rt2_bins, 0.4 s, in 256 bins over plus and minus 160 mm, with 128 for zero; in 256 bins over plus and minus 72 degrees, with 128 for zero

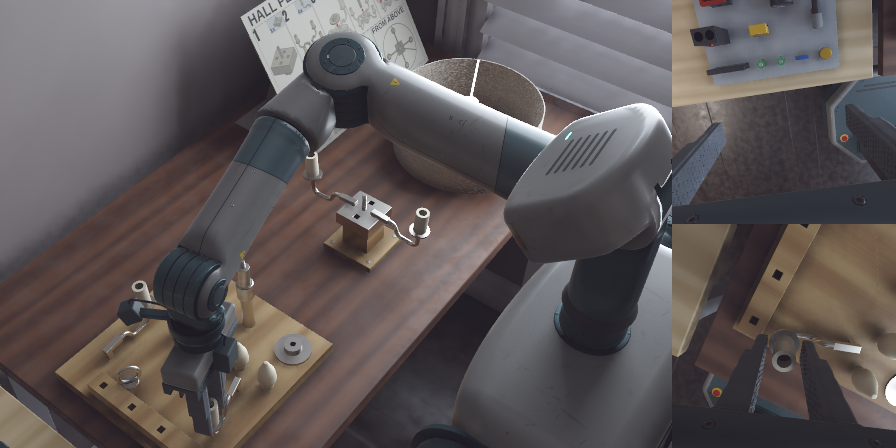R 473 124 88, -2 4 -100, 34 -94 -4, 35. L 388 489 358, 0 0 -100, 0 -100 0, 128. Base. Camera -60 542 1127, 42 -56 -71, -79 -61 0

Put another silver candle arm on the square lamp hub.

0 128 128 128 128 127 128 254 128 128 128 128 128 128 0 128 128 128
